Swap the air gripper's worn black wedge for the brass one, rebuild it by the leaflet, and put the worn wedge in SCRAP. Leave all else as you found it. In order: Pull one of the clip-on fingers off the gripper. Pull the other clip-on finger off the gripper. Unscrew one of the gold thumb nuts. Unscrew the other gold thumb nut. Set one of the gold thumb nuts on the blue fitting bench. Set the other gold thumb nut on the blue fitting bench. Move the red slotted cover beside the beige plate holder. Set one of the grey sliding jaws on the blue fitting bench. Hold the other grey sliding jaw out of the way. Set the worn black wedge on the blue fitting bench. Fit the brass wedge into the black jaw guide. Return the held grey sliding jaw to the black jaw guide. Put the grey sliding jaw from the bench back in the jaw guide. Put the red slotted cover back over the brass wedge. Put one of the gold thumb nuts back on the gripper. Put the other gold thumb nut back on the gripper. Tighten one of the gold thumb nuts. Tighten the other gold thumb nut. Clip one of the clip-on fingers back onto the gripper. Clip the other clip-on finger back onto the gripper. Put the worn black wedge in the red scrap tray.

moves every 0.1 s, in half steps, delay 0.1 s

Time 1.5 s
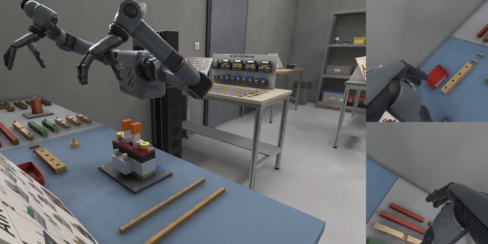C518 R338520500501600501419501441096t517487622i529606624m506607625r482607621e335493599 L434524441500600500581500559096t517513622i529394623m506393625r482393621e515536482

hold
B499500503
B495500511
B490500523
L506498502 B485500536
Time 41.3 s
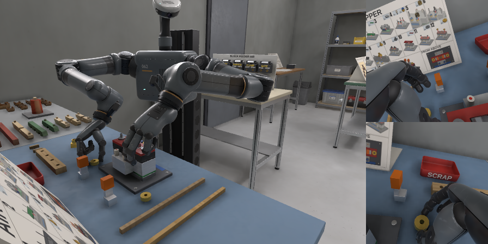C518 R426590428525592469413507452016t517524623i526570624m506545564r487542557e372524515 L472563389478596516552498585061t517492624i527415625m506414625r487460566e566533458

R504468502m500499507r500499505 L489476526496508496500t500499500m500502500r500500501
R508464510500502500500m500498508r500499505 L489484526496506496500t500496500i500503500m500504500r500500499
R515458515500504498500i500501500m500500506r500499505 L487492525496506496500t500503500i500501500m500502500r500500501
R523450521500506496500t500499501m500500504r500499505 L481504537494510494500
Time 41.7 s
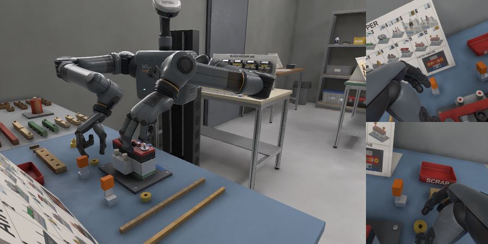C518 R427582430525591468412507452019t517522623i526571624m506543571r487541562e371521516 L470558395482597513556499583056t517488624i527416625m506415625r487460566e567532458

R527442527500508496500m500501503 L474512553492514490500i500499500
R531438531500510496500 L469520567490516488500
R531438531502510496500 L467522571488516488500
R529442527502508496500 L474528557490512490500
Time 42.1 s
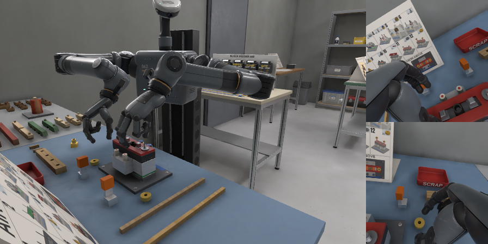C518 R433570435526590466410510458021t517521624i526572624m506544575r487540566e372515515 L465562407490599508564501576058t517490624i527416625m506416624r487460567e567533458

R527450523500506498500 L483532537494510494500
R521462515500506498500 L491532518
R512476512 L496526506
R506488506 L500516500500500500500
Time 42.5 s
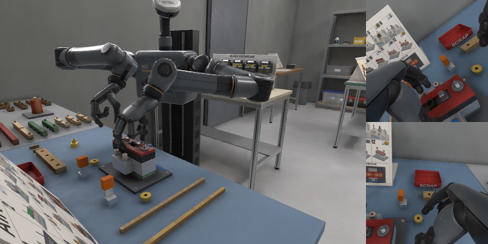C518 R438560440526590465408512463021t517521624i526572624m506544575r487540566e374511513 L462568414494600504569501573058t517491624i527416625m506416624r487460567e567535459

hold
hold
hold
L500500500t500495500i500504500m500505500
L498500502
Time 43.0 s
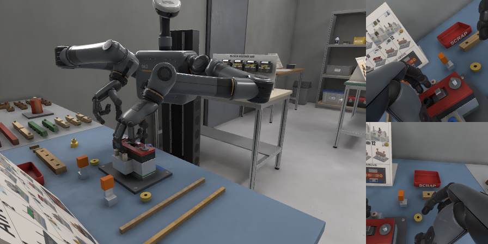C518 R438559440526590465408512463021t517521624i526572624m506544575r487540566e374511513 L462569414494600504569501573058t517491624i527416625m506416624r487460567e567536459

Lt500495500i500504500
Lt500496500i500505500m500505500
Lt500496500i500505500m500505500
Lt500501500i500505500
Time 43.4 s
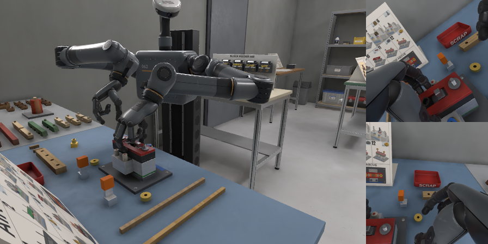C518 R438559440526590465408512463021t517521624i526572624m506544575r487540566e374511513 L461569414494600504569501573048t517486624i526421625m506421624r487460567e567536459

Lt500496500i500502500m500501500
Lt501486498i500505499m500505499r500500497
Lt502476496i499509498m500508498
Lt502475495i499511498m500510497r500500497
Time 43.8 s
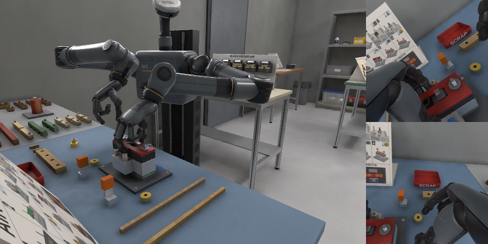C518 R438559440526590465408512463021t517521624i526572624m506544575r487540566e374511513 L461569414494600504569501573046t517485624i526423625m506423625r487460566e567536459

Lt502475495i499513498m500513497r500500497
Lr500500497
Rt500504500i500499501 L500498500r500500497
R500498500t500507500i499493501 L500490500i499513498r500500497
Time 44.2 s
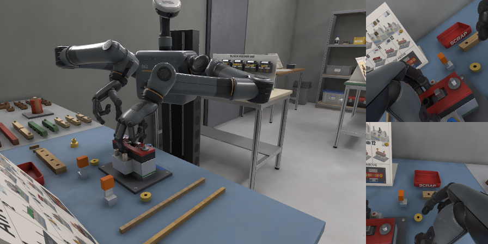C518 R438559440526590465408512463020t517521624i526572625m506544575r487540566e374511513 L461569414494600504569501573044t516484624i526423625m506423625r487460561e567536459

Ri499494500 L500480500
Rt500506500i499494500 L500470500r500499497
R500498502t501503499i500496499 L500462500
Rt501508498i499491498m500500498r500500499 L500462502500502500500
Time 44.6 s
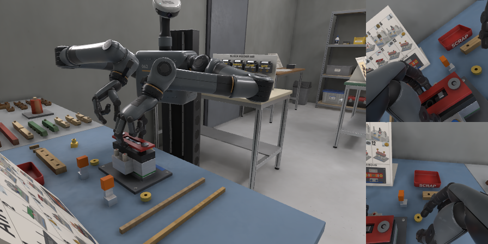C518 R438558440526590465408512463009t517529624i525565625m506544575r487540566e374511513 L461564414494600504569501573044t516484624i526423625m506423625r487459558e566534458

R502500498t500502499i500497499m500500501r500500501 L504466498r500499499
R512502488500498498500t500507498i499494498m500500499r500500499 L522478487
R523506475498496496500t499497501i500503501m500500501r500500501 L545490472
R540510456494492494500 L568496459e543464532
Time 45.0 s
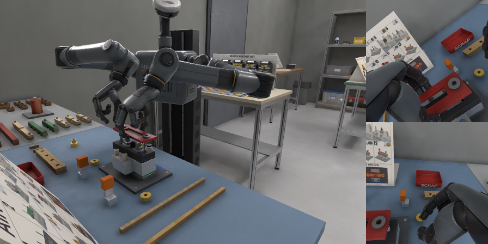C518 R441559437528590465409513461001t517534622i525559623m506544574r487540566e376512512 L466559411494600504569501572044t516484624i526423625m506423625r487458557e569530459

R554512442492490492500 L586498449
R557514436492488490500 L592498442
R554514440492488492500 L590500444
R538518454494492494500 L582508449
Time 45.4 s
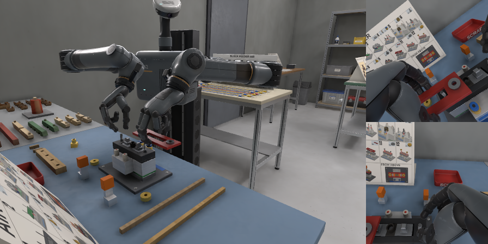C518 R453562424536586463413516453007t516530624i525563625m506544575r487540567e384515504 L485559399494600504569501572044t516484624i526423625m506423625r487458557e578522467

R525522471496494496500 L574520455
R512526488 L565544461
R502524498498500498500 L557566466
R500514500 L553580466500498500500
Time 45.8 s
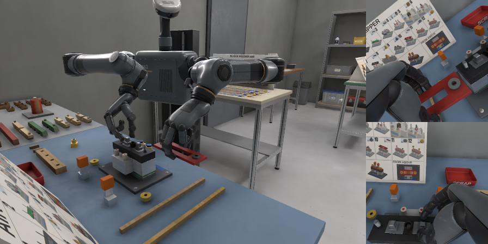C518 R456567420538584463415517451007t516530624i525563625m506544575r487540567e387518503 L500568389494600504569501572044t516484624i526423625m506423625r487458557e581521471

L553584468
L545578474
L533566481
L516546491
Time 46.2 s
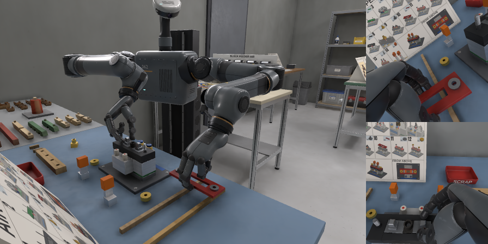C518 R456568420539584462415517451007t516530624i525563625m506544575r487540567e387519503 L510585383494600504569501573044t516484624i526423625m506423625r487458557e581528471

L504526498
L500510500
hold
hold
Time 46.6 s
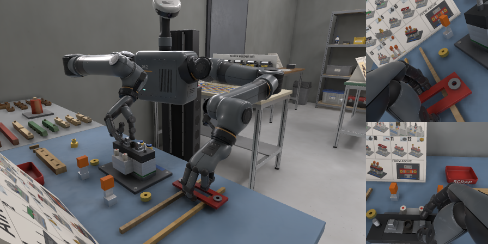C518 R456568420539584462415517451007t516530624i525563625m506544575r487540567e387518503 L510589383494600504569501573044t516484624i526423625m506423625r487458557e581530471

hold
Lt502487498i500506499m500506498
L500498502t501500500i500500501m500501500
Lt500501500i500499500m500499500
Lt500501500i500499500m500498500
Lt500501500i500498499m500498500
L500498500t500502500i500497500m500497500
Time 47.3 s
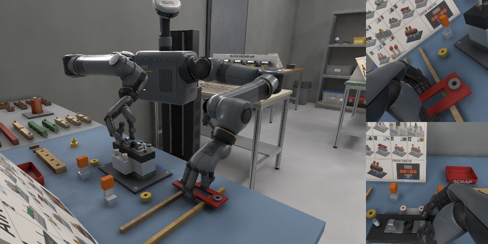C518 R456568420539584462415517451007t516530624i525563625m506544575r487540567e387518503 L510589383494600504569501573049t517487624i526421625m506421625r487458557e581530471

L500490500t500506500i501494500m500494500r500501503
L500480500t500505500m500495500r500501505
L500474500t500503500r500501505
L500476500i500499500r500501506
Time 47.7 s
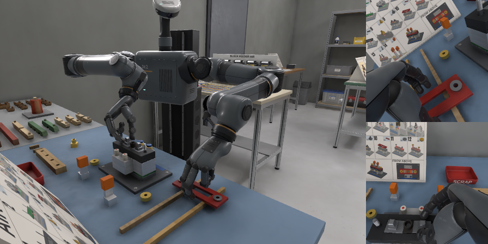C518 R456568420539584462415517451007t516530624i525563625m506544575r487540567e387518503 L510585383494600504569501573059t517491624i527416625m506416625r487459561e581528472

L498486500r500501505
hold
L500500500
hold
hold
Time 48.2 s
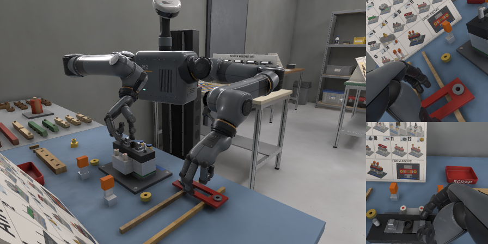C518 R456568420539584462415517451007t516530624i525563625m506544575r487540567e387518503 L510583383494600504569501573060t517492624i527415625m506416625r487460566e581528472

Lt500502500i500497500m500505499
Lt500508501i501490501m500518490
Lt500516500i501484500m500536470
Lt501518498i502483498m500534456
Lt501513497i501489498m500521462
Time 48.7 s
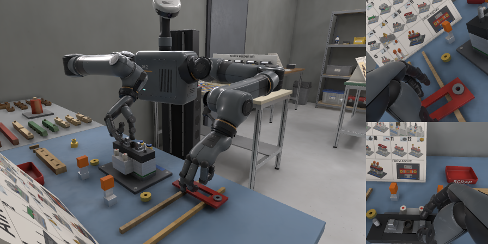C518 R456568420539584462415517451007t516530624i525563625m506544575r487540567e387518503 L510583383494600504569501573064t516503624i528402625m506444606r487460566e581528472

hold
Lt500503499m500501492
hold
Lm500500499
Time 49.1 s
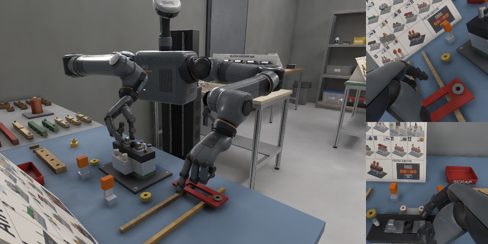C518 R456568420539584462415517451007t516530624i525563625m506544575r487540567e387518503 L510583383494600504569501573071t517513622i529394624m506456575r487460566e581528472

hold
hold
L490494506502498502500t500494502i500501501e498492496
L480486511506496504500t500487502i500506501
L473482515508496506500t500482501i499511501
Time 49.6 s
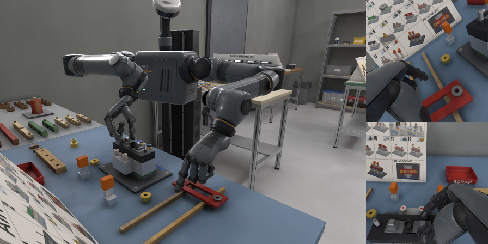C518 R456568420539584462415517451007t516530624i525563625m506544575r487540567e387518503 L508582384493600506568501574065t517508623i529397624m506456575r487460566e581526471

L471482517508496506500i499515501
L471482517508494506500t500490499i499513500
L473480515508494506500t500490500i499512500
L471480515508494506500t500486501i499511500
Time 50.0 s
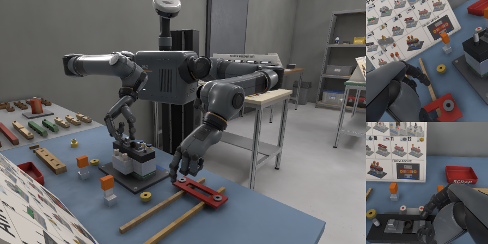C518 R456568420539584462415517451007t516530624i525563625m506544575r487540567e387518503 L502578388488599512565499576041t517492623i527414625m506456575r487460566e580526470

L471482515508494506500t500486500i499512500
L471484517510496506500i499512500
L471482517510496506500t500493500i499512500
L471482517508494506500t500494500i499511500
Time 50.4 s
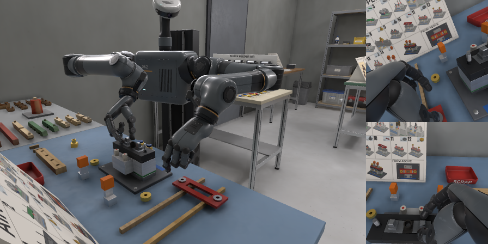C518 R456568420539584462415517451007t516530624i525563625m506544575r487540567e387518503 L495574392483597518562496579020t517478623i526428625m506456575r487460566e579527469

L473482517508494506500t500493500i500505500
L473482515508494506500t500497500i500504500
L471482515508494506500t500497500
L471482517508494506500t500497499i499507498m500500499
